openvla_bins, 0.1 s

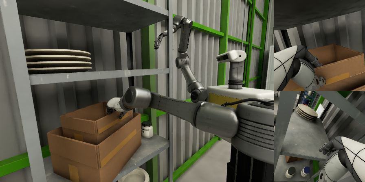R 204 -314 985, -2 100 7, -97 0 -26, 104, tips 9 -10 133, 25 112 135, 7 113 135, -11 113 131. L -96 121 685, -6 73 68, 86 39 -33, 5, tips 16 -35 134, 26 -57 135, 6 -55 135, -11 -55 131. Camera 479, -4 -99 -16

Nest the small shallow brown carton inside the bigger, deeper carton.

128 128 128 128 128 128 255 128 128 128 128 128 128 128 128 128 128 128 128 126 136 130 125 128 121 0 128 128 128 128 128 128 128 128 128 128 128 128
